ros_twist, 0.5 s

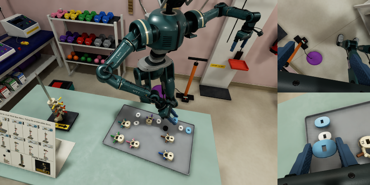R 464 -189 78, 54 46 -71, 65 -76 0, 47. L 294 469 313, 1 0 -100, 0 -100 0, 110. Base. Camera 820 -665 840, -61 36 -70, 49 87 2

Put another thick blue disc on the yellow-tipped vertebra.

right_twist: {linear: {x: 0.006, y: -0.022, z: 0.000}, angular: {x: 0.00, y: 0.00, z: -0.07}}
right_gripper: {position: 0.042}
left_twist: {linear: {x: 0.000, y: 0.000, z: 0.000}, angular: {x: 0.00, y: 0.00, z: 0.00}}
left_gripper: {position: 0.110}
cmd_vel: {linear: {x: 0.000, y: 0.000}, angular: {z: 0.000}}
